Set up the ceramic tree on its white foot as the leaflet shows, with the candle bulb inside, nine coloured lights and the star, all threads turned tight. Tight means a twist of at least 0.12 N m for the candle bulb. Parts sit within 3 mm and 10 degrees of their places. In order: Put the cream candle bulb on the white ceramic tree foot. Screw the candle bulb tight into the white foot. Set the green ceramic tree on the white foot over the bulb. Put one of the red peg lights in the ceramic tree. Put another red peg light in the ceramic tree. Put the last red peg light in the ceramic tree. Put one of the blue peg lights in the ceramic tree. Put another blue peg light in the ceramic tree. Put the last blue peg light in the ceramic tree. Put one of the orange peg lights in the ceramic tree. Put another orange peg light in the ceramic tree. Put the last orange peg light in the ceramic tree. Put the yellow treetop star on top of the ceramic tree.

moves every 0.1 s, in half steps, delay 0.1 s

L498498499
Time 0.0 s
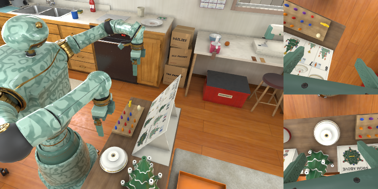C541 R465646375500600500514500599110e424591315 L496635468500600499513500599110e453596525

R498494499 L498494499
R496482500e495484502 L497482501e494474500
R496468500e492468503 L497468501e486452498
R496456500e489456506 L496456500e484440496
R497450501501500498500e488450508 L496448500e485438494
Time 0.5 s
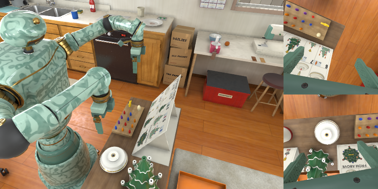C541 R465640375500600500514500599110e423588316 L495630468500600499513501599110e452591524

R499444502e488446508 L498442499501500498500e484438491
R500450500e490450509 L500450500e488446493
R498454499e491454507 L499456502e490452494
R498458499e493456508 L500458500e490454494
R500460500e493460506 L498460499e491456494
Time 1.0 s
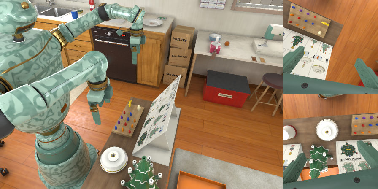C541 R465626375501600501514499599110e420574318 L495616468501600500513500599110e448574522

R500458500e495458507 L500460500e491456494
R500458500e494456509 L500458500e491456494
R500462500e495460507 L498462499e493458495
R500462500e495458507 L500462500e493458495
R500464500e495458507 L500464500499500502500e494458493
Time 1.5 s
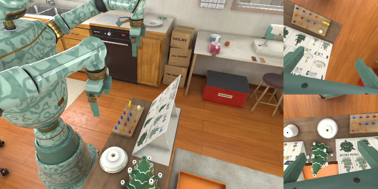C541 R465615375501600501514499599110e418562319 L495605468501600500513500599110e446562520

R500474500499500502500e498466506 L500474500e497466497
Re501482503 Le498484499
hold
hold
hold
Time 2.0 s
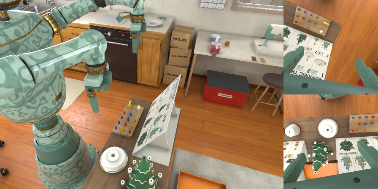C541 R465612375500600500514500599110e418555320 L496601468500600499513501599110e445556519

hold
hold
B501504500
B504513500
B508525500
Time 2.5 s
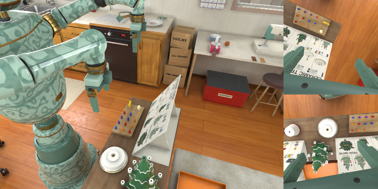C541 R465611376500600500514499599110e418555321 L496601469500600500513500599110e446555520

B511536500
B514546500
B516552499
B517557499
B518560500
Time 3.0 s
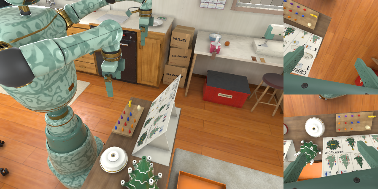C541 R476611399500600500514500599110e427555341 L507601492500600499513500599110e455555540

B518559500
B517555500
B515551499
B513543499
B510533500
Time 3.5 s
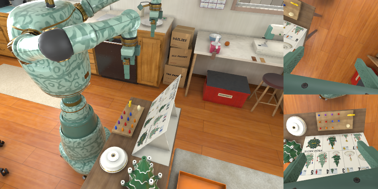C541 R490611428500600500514500599110e441555370 L521601521500600499514501599110e469555569

B506521500
B503509500
hold
hold
hold
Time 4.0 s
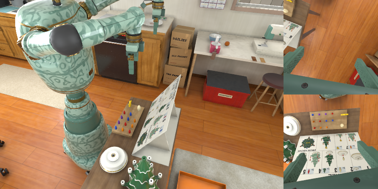C541 R493611434500600500514500599110e445555380 L524601527500600499514501599110e473555579

hold
hold
hold
hold
hold
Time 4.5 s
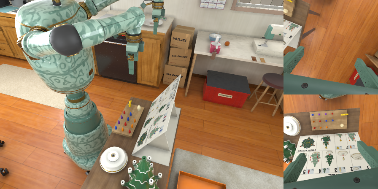C541 R493611434500600500514500599110e445555380 L524601527500600499514501599110e473555579

hold
hold
R497500501
R495500507504498500500
R494502515508496501500
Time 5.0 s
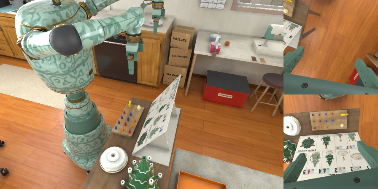C541 R493611435500600501514499599110e445555380 L524601527500600499514501599110e473555579

R493502523512496503500e499502497
R490502530518496503500e497500497
R484502539523494503500e493502491
R481500546529494503500e496510490
R480494554533494503500e496512490
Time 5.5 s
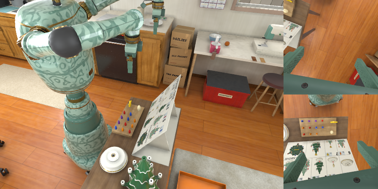C541 R490612443497599517510484598110e445556379 L524601527500600499514501599110e473555578

R477490562539496505500e494514487
R476482570543498507500e494514487
R474472574547500506500e494516487
R474462576553504507500e490516483
R476452575556510510500e489520480
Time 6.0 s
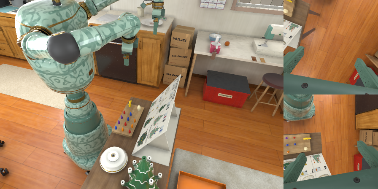C541 R484607461492584553510447584110e444559376 L524601527500600499514501599110e473555579

R481440572557514513500e489520480
R490428567559520513500e490520483
R498418558562526517500e485520479
R511414543563532521500e485524479
R526416526559538524500e485528479
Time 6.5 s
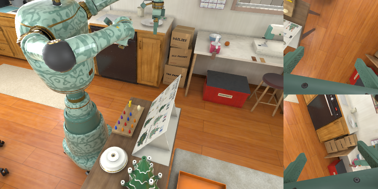C541 R481589479498543590531414541110e441564371 L524601527500600499514501599110e473555579

R539422509555544529500e484524481
R554438500547550534500e490518487
R568464493537554537500e496510494
R573486484532556539500
R573506474527558541500
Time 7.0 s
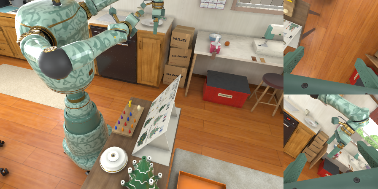C541 R496573480536507593562423482110e438568368 L524601527500600499514501599110e473555578

R572522462523560544500e506500507
R568536450520560547500e505502504
R571548438523564555500e510508506
R577550428534568566500e515510510 Le500498500
R570556423543570574500e520512515
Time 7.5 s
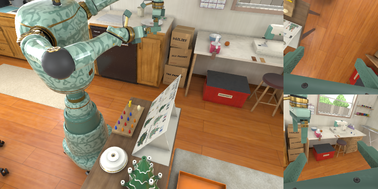C541 R515582467577516562563465431110e439568369 L524600527500600499514500599110e473555578

R554566425545570575500e522516515
R535572430542568571500e521512517
R512578438538566567500e521516517
R492576445532562565500e520514519
R476574453528558565500e517514516
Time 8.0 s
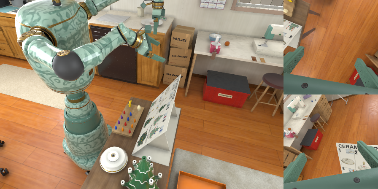C541 R525602448581555522508527404110e444572372 L524601527500600499514501599110e473555579

R465566464523552561500e518514518
R455560473518548557500e516514515
R448550479513542553500e514512514
R446540484508538549500e514514514
R446532489505532545500e514516514
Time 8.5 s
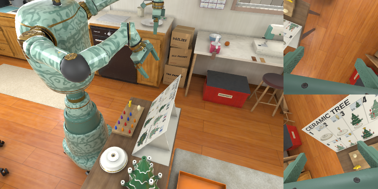C541 R514618439548588505450532419110e448577376 L524601527500600499514501599110e473555578

R449524492504528543500e515514517
R455516495502524538500e512512513
R458512498502518533500e509510510
R462508498501514529500e507508509
R468502498499512523500e507508509
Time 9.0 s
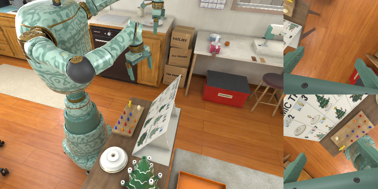C541 R501623438515599501425512434110e451581379 L524601527500600499514501599110e473556578

R474502500499510519500e507508509
R480502501500506515500e503506503
R485500500500504511500e503504503
R489500500500504506500e500502500
hold
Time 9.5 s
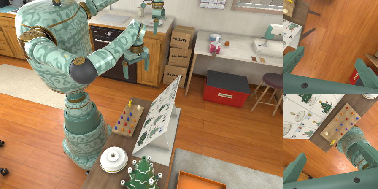C541 R495624437501600500420501440110e452582381 L524601527500600499514501599110e473555578

R498498499
hold
hold
R501528507500500500460
R502562516500500500460
R504590523500500500460
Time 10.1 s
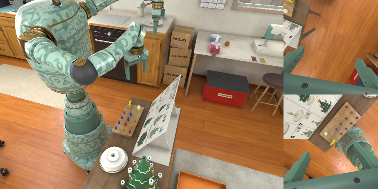C541 R495629438500600500420500440076e453584381 L524601527500600499514501599110e473555578

R507608526500500500476
R508616529e501586529
R507616531e497588533
R507616531
R509616532
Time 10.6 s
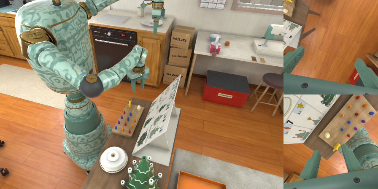C541 R497659446499600500420499440046e454604388 L524601527500600499514500599110e473555578

R508612527501500498500
R506604522
R502586512
R500562504
R501532503
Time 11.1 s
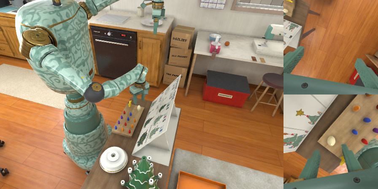C541 R499686452499600500420499440046e451621399 L524601527500600499514501599110e473555578

hold
hold
hold
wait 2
R498522495
R495544491
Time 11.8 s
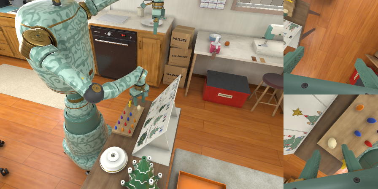C541 R499689452500600500420500440046e450623400 L524601527500600499514501599110e473555578

R495546496
R498536499
R497526501
R500514500500500500472
hold
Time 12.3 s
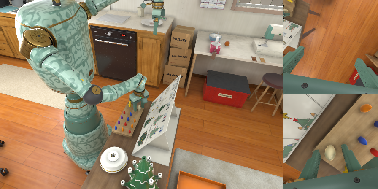C541 R498699451499600500420499440046e448628402 L524601527500600499514501599110e473555578

R498500499
hold
hold
hold
R500498500
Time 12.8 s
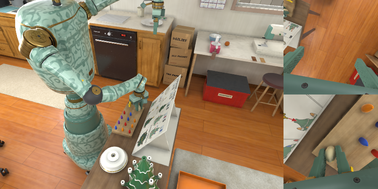C541 R498700451499600500420499440021e448628402 L524601527500600499514501599110e473555578

R500484500
R500468500500500500496
R500458500
R497452497500498500500
R490454477500488500500
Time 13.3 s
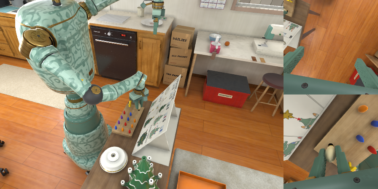C541 R499694451500600500420500440020e449626400 L524601527500600499514501599110e473555578

R483460452500478500500
R471472421500464500500
R462484398500452500500
R457490388500448500500
R458494386500448500500
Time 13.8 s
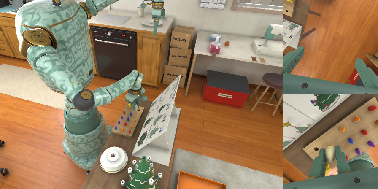C541 R493685435500600500438501421020e442621384 L524601527500600499514501599110e473555578

R459496384499448502500
R458496386497448501500
R458496386498448499500
R456498385500448500500
R456496385500448500500
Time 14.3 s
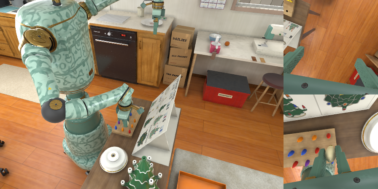C541 R481684403500600500484500401020e422614364 L524601527500600499514501599110e473555579

R460496387498448499500
R462502392498448499500
R464510403500454500500
R472522430500466500500
R486530460498480499500
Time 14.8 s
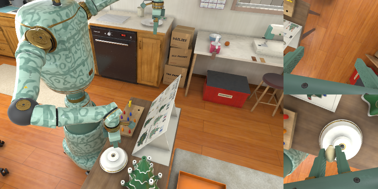C541 R470684373499600501531501405020e405605354 L524601527500600499514501599110e473555579

R494522483
hold
hold
R498498499501498498500
hold
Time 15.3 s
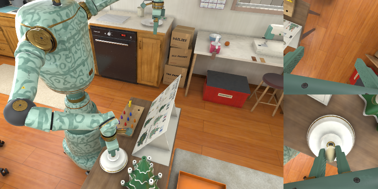C541 R468689368499600500540500408020e403606354 L524601527500600499514501599110e473555579

R500500500500500500500
hold
hold
R501502503
R500508504
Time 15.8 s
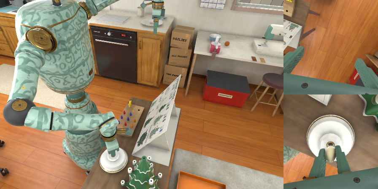C541 R468689367499600500540500408020e403606354 L524601527500600499514501599110e473555578

R501512503
R500512500
R500510500
R499508502500504500500
R499504502500526500500
